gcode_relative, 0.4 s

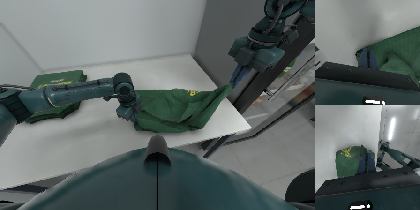R 422 -264 1053, 0 0 -100, -90 -43 1, 4. L 412 113 841, 0 -1 -100, 92 -40 1, 4. Base. Head 0 50. Camera 106 0 1305, 64 0 -77, 0 -100 0

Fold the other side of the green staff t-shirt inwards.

T1 G91 G1 X0.0 Y0.0 Z0.0 A0.0 B0.0 C0.0 S6.6
T2 G91 G1 X-8.9 Y-1.1 Z-4.9 A0.0 B-0.1 C2.8 S25.3
